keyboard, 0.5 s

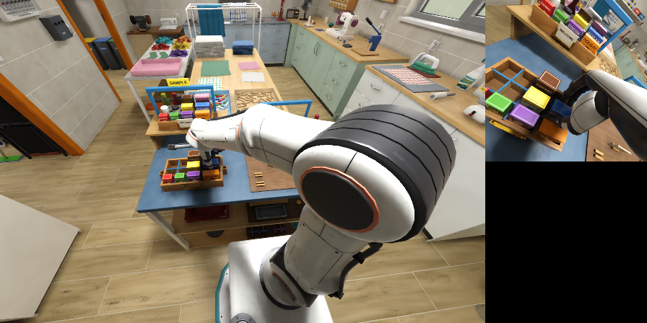R -151 580 496, 0 100 -4, -10 4 99, 33, tips 21 38 177, 33 93 178, 9 93 178, -14 60 80, -31 59 72. Base. Camera 686, 0 76 65, 100 0 0

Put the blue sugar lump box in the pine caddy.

> z9 thumb 0 -5 0 index 0 4 0 middle 0 4 0
